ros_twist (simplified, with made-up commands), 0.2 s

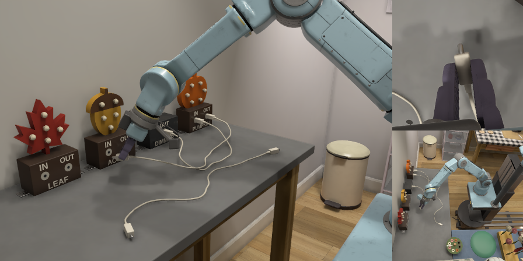R 665 264 878, 37 34 -87, 69 -73 1, 13. Camera 36 787 1222, 58 -74 -34, -78 -62 0

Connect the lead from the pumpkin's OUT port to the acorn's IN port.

twist: {linear: {x: 0.077, y: -0.048, z: -0.008}, angular: {x: 0.01, y: 0.01, z: -0.70}}
gripper: {position: 0.000}
